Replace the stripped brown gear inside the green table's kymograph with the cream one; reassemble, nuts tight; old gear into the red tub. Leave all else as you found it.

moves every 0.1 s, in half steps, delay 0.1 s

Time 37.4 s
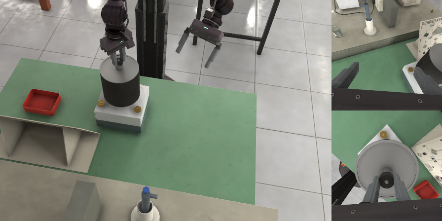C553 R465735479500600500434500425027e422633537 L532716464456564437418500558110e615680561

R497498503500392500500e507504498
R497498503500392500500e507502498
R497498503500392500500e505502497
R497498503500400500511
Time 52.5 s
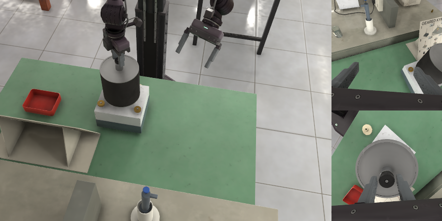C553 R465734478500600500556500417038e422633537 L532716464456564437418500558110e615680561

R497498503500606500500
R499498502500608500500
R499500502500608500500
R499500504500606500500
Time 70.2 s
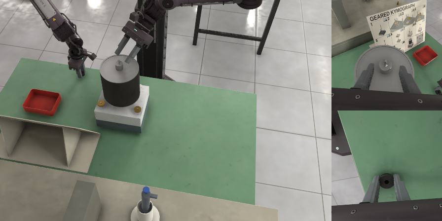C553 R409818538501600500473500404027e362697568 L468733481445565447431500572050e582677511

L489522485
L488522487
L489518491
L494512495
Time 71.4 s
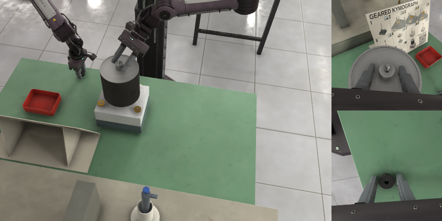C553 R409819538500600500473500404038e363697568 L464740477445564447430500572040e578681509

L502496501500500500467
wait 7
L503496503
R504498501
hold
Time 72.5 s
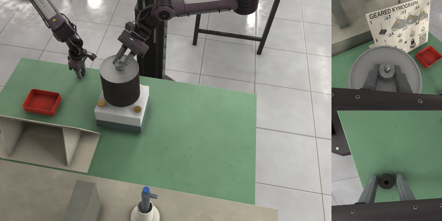C553 R409819538501600500473500404038e362697568 L464740476445565447430500572029e578681508

L502494504
hold
hold
R502474501 L503470503
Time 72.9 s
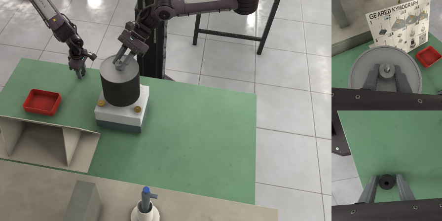C553 R410819538501600500473500404038e363697568 L464740477445565447430500572029e578681508

R504448498498500499506 L503442503
R515434486495504496500 L502418504
R529430472491508489500 L503406505497500500500
R547438456487510481500 L503400503
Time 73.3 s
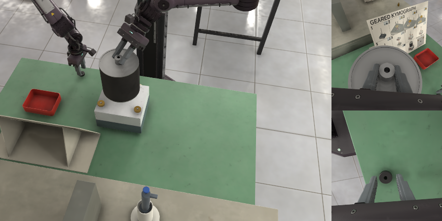C553 R411809536502600498471499404038e360693571 L465729477445565447430500572029e578676508

R560452443484512476500 L503402503e492450503
R564458436483514474500 L503402503e492448506
R564458436484514473500 L503402503e493454508
R565458435484514473500 L502402501e491458508
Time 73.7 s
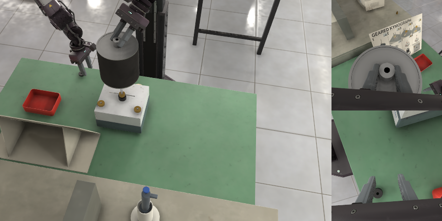C553 R422797524518597486462494408044e359691573 L465708477445565447431500572029e577664509

R565458435484514473500 L502402501e491460508
R564456436484514470500 L502404501e489460509
R562456438484514470500 L510410501499498502500
R562456438487512470500 L544444496499492502500
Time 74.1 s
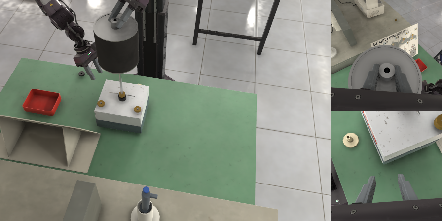C553 R436788508536589471450492414044e360691571 L465687477445565447431500572029e575654511

R564456436487512470500 L580482490497488500500
R565456437487512470500 L601514487497486500500
R565456437487510470500 L604530487499484502500
R560472443490508475500 L600540489499482502500
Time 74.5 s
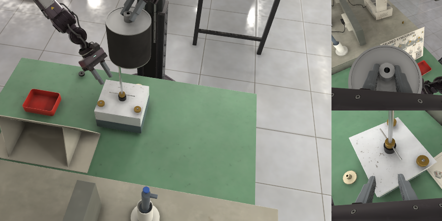C553 R450779493552575458441496419044e362694567 L479682474450565443425500566029e585656518

R552490452493506483500e527520457 L593546491500482500500e563538552
R537502466495502490500 L587554491500484500500
R523506480 L583558493500484500500
R511504494 L582564494501484498500
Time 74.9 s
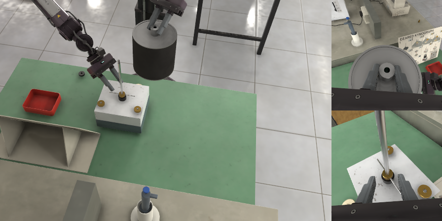C553 R461776482560564452437500422044e367699560 L501693471457564436417500556029e600665529

L580566493500484500500
R499500504 L577564493500484500500
L579566494500484500500
L577566493502484501500
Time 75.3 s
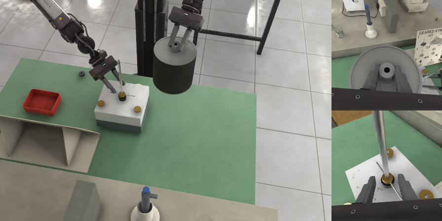C553 R463776481560564452437500422044e368700558 L519709468466564431411500545029e610675544

L577566493503484500500
L579566494501484498500
L579566494500484500500
L577566493500484500500
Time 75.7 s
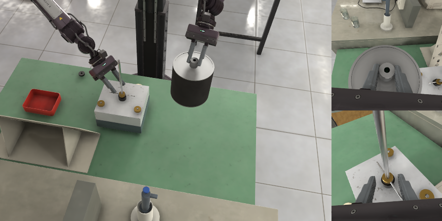C553 R463776481560564452437500422044e368700558 L537725465475564428406500533029e615680561

L577564493500484500500e503504540
L577564493500484500500e502506531
L577566493502484501500
L576566495502484501500
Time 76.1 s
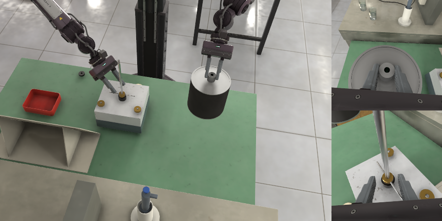C553 R463776481560564452437500422044e368700558 L555740463484564425402500521029e616680571

L575566493500484500500
L575566493500484500500
L572566494500484500500
L561568494500486500500
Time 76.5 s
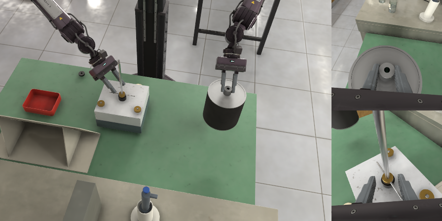C553 R463776481560564452437500422044e368700558 L573757460494564424400500508029e616679572

L544570496502490501500
L521560500
L502546501
L493528502500500500500
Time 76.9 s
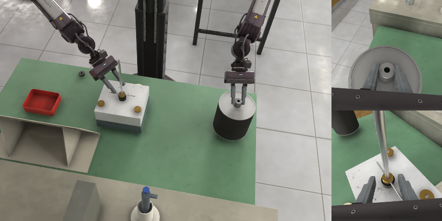C553 R463776481560564452437500422044e368700558 L585773459500565424400500500029e615680565

L495516503
hold
L497498503
hold
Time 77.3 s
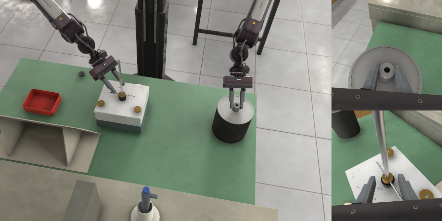C553 R463776481560564452437500422044e368700558 L584778459500565424400500500029e615682561

hold
L497496503497500500500
hold
R497498503
R495498503
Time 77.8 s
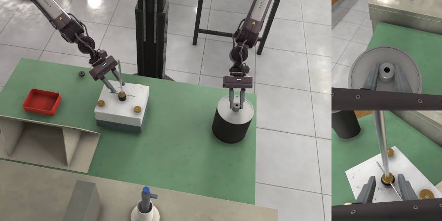C553 R463776481560564452437500422044e368700558 L584778459500565424400500500029e615682561

hold
hold
hold
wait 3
R510510495
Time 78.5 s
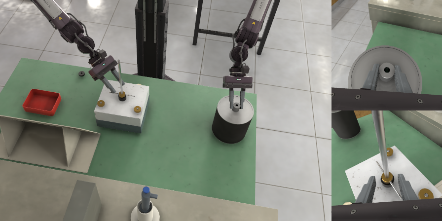C553 R463776481560564452437500422044e368700559 L584778459500565424400500500029e615682561

R519522487
R517524486500498500500 L499496502
R512516489
R507508498
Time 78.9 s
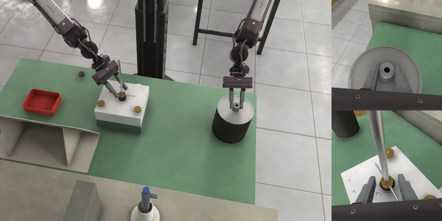C553 R466781478560564453438500421044e371702555 L584778459500565424400500500029e615682561

hold
R497498503
R499498502500500500460 L499498502500500500521
R499498502500500500460
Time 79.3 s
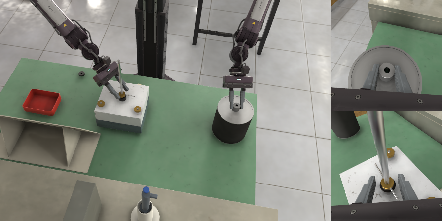C553 R467781478560564453438500421044e372703554 L584778459500565424400500500029e615682561

R499498502500500500460
hold
R499498502500500500460
hold
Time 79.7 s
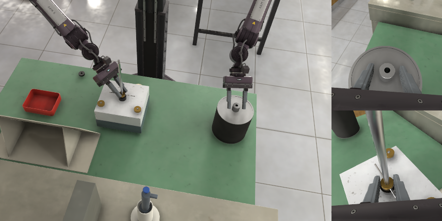C553 R467781477560564453438500421024e372703554 L584778459500565424400500500050e615682561

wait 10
L496498502
hold
hold
L497498503
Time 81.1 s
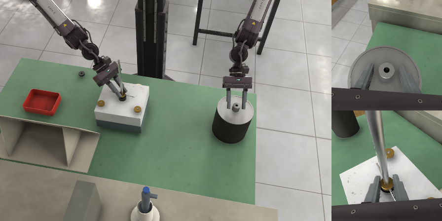C553 R467781477560565453438500421023e372703554 L584778459500565424400500500050e615682561

hold
R497494503 L498496506
R497470503 L497480521
R497442503 L494462537501502498488
R499420504 L477456541505508491500e506490548
R499406504 L458462533509516481500e502498528
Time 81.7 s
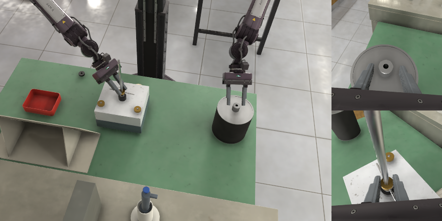C553 R467775477560565453438500421023e370700555 L584774463500565424400500501050e616680566

R499402502 L446478514511522478500e498506493
R499402502 L440494498514524478500
R499402502 L440502493515524476500
R499402502e494458500 L441502491514524475500
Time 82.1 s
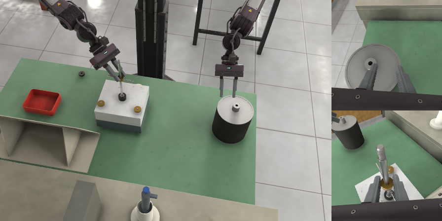C553 R467754477560565453438500421023e367691556 L573769466499571430403515516038e616680567

R497400503e494452500 L440500493514526478500
R497400503 L441498494516526479500
R497402503 L441500494516528479500
R495412506500502500500 L440500493514528478500
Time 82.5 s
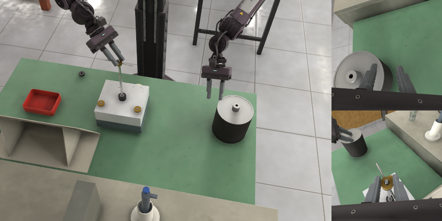C553 R467732477560565453438500422023e366681557 L560770464500579438412529538038e613682553

R481466525500510500500 L440500493514528481500
R462528544500516500500 L443500493516528482500
R453564552498520499500 L440498493514530483500
R450580552498522499500 L439498494514530483500
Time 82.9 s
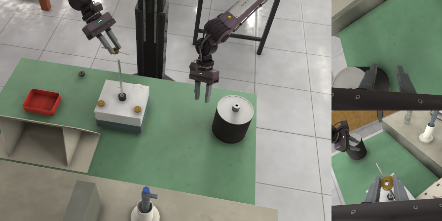C553 R463725482556565449433500426023e362679563 L547771462500585448428536559038e606683537

R448588542500522500500 L441500494514530483500e451492428
R447590531500520500500 L443500493514530483500e447490430
R445592524500520500500 L441500491513530485500e443496437
R443592517500522500500 L443502493515532486500e444496443
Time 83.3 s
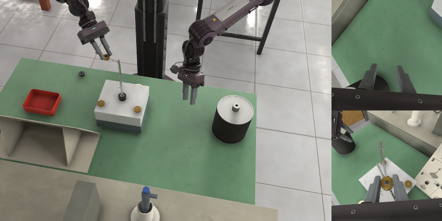C553 R451744491547564440421500438023e358686577 L533771460500591458449536578038e596682522

R440592514500522500500 L441500494515532489500e441490449
R440592514500520500500 L441498494515532489500e439494455
R441592513500520500500 L443500495513532488500e436496455
R441592513500522500500 L443502495514532491500
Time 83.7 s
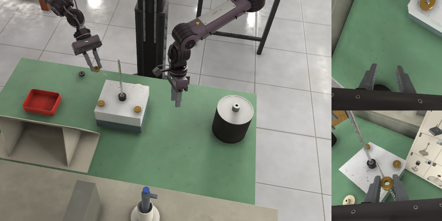C553 R438765495537565433412500452023e357690585 L520771458500595468474531592038e583681511

R443592514500522500500 L443500495515534492500
R443590514499520502500e508526488 L442498500515534492500
R443590514499520502500 L444498504514534493500
R444590512500520500500 L444498507512534495500
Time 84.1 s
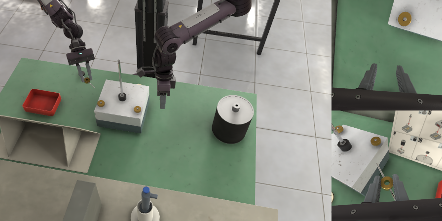C553 R423789498524565428405500468023e358698585 L505771457500598480504520598038e565679503

R453592512500518500500 L443500511514534496500
R464586508500514500500 L443500514514534496500
R481572507500508500500 L444500515514534496500e431486485
R495554503499504502500 L446502517513532498500e430482489
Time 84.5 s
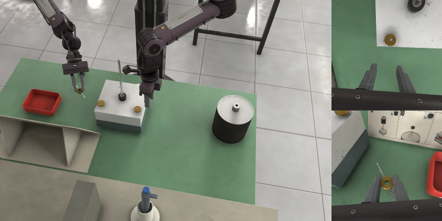C553 R414807499516565426402500479023e361705582 L493772459500599490528510596038e555679500

R500536503 L451518513511528499500
R503522503 L464536511510524501500
R503510503 L481538507
L497532503502504501500
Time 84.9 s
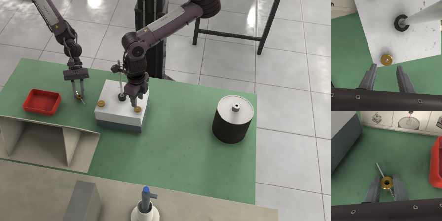C553 R413816500514565425402500481023e364711579 L482776462500600499548501587038e541679498

L503518503
hold
L502498501
hold
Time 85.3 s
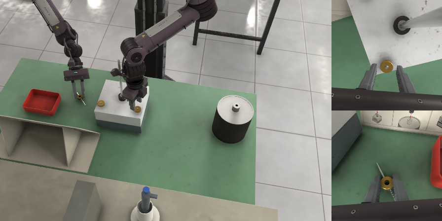C553 R413816500514564425402500481023e364712579 L481781462500600500550500587038e539681498

hold
hold
L504498501
L507498501
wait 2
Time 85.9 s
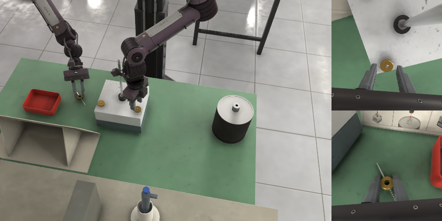C553 R413816500514564425402500481023e364712579 L482781462500600500550500587038e540681498

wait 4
L504518501
L508534499
L508534499
L504526501
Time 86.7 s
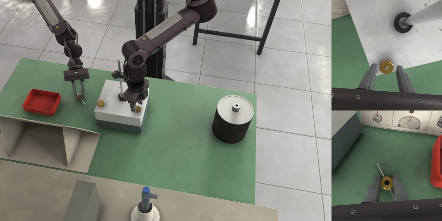C553 R413816500514564425402500481023e364712579 L483784462500600500550500587038e539683499

L502514501
hold
hold
R502500501500500500521 L502498504500500500478
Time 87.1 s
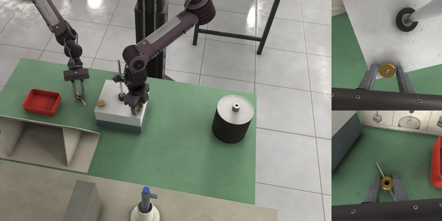C553 R413816500514564425402500481023e364712579 L483788461500600500550500587038e538685499

hold
hold
hold
hold
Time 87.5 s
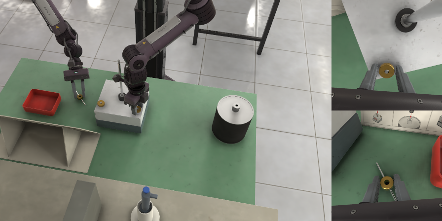C553 R413817500514564425402500481034e364712579 L483788462500600500550500587029e538685499

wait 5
R503498500
hold
R504498501
hold
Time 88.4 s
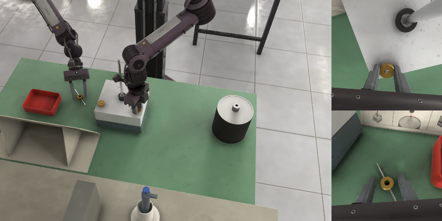C553 R413817500514565425402500481044e364712579 L483788462500600500550500587027e538685499

hold
R502498501
R499490510501502498500 L502500501500474500500
R496474526503502497500 L502498501500430500500
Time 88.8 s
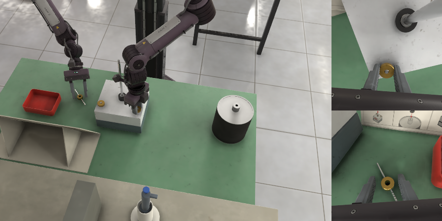C553 R413816500514565425402500482044e364711579 L483788462500600500543500590027e539686499

R495466533504508493500 L503498500500402500500
R496468526509516484500 L502498501500394500500
R498474517511522478500 L502498501501392498500
R501478511513524476500 L502498501501392498500
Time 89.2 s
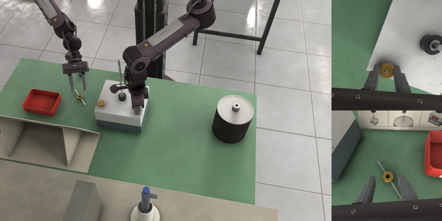C553 R412809506514567427401512493044e360705585 L483788462500600500466500594027e540692499

R501482508513524476500 L502498501500392500500
R500482506513524476500 L502498501500392500500
R500484506514524478500 L502498501500394500500
R500484506513524479500 L502498501500394500500e497512503
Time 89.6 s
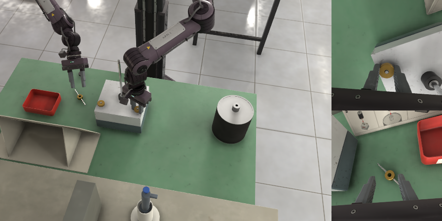C553 R412806507513571431405528511044e359703588 L483788462500600500412500547027e541696500

R500484506513526479500 L502498501500392500500e494504500
R500486506513526479500 L500498503500392500500e493498499
R502484504513526479500 L500498503500392500500
R502484504513526479500 L500498503500394500500e493500499
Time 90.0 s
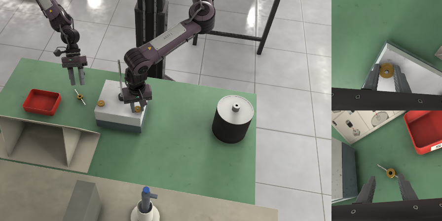C553 R411803508512576436415541533044e358700590 L483788462500600500406500466027e541697501

R500484503511526481500 L500498503500394500500
R500484506511526481500 L500498503500392500500e493498499
R502484507511528481500 L499498502502392501500e487496497
R500486506513528482500 L499498502502394501500e489498498
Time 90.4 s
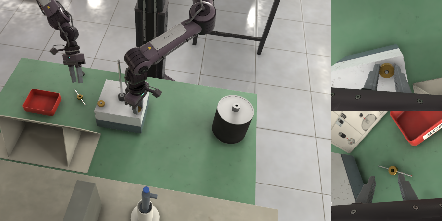C553 R411799509512579440431550553044e357697591 L483788462500600499461500408027e542697501

R500484503513528482500 L499498502500392500500e490500499
R499484504511528481500 L499498502502392501500e493500499
R500484506510528482500 L499498502502392501500e493498499
R502484507512530484500 L500498500500394500500
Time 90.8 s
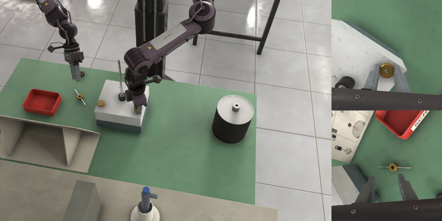C553 R411796510511583445453553570044e357695592 L483788462500600500542499409027e541697501

R502486504512528484500 L500498500500394500500e492502501
R502488504510524485500 L500498500502392501500
R500488503508520491500 L500498500500392500500e495510503
R502492501505514494500 L498498499500392500500
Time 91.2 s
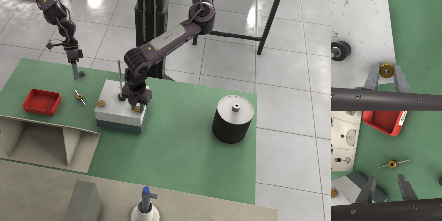C553 R411793511510586450476551583044e357694592 L483788462501600500598499480027e541699501

R502496501503506497500 L500498500500418500511
R502498501501502498500 L501498498499462502500
hold
hold
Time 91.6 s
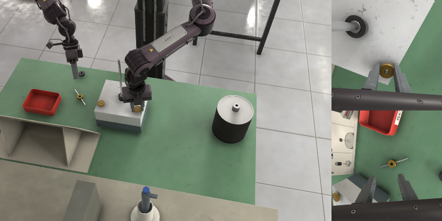C553 R411793511510586451480550584044e356693592 L483788462500600500598500518027e541701502

hold
hold
L502498504500500500500
hold
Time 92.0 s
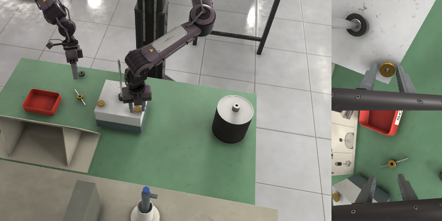C553 R411793510510586451480550584044e357694592 L483788461500600500598500518038e542701502

hold
hold
L502498501500546500500
L502498501500594500500e492470493
L503498503499606502500e494460489
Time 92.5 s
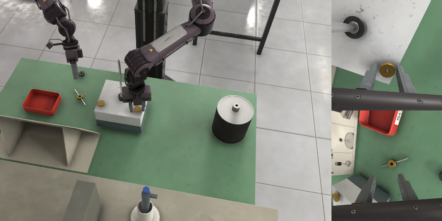C553 R411793511510586451480550584044e356694592 L483788462500600500600500493038e541698501

L503498503499606502500
L503498503500608500500
L503498503500608500500
L503500503499608502500e487474494
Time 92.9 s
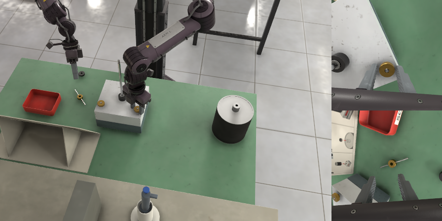C553 R411793511510586451480550584044e356694592 L483788462500600500570500428038e541693500

L503500503499606502500
L503498503500606500500
L503498503500608500500
L503498503499608502500
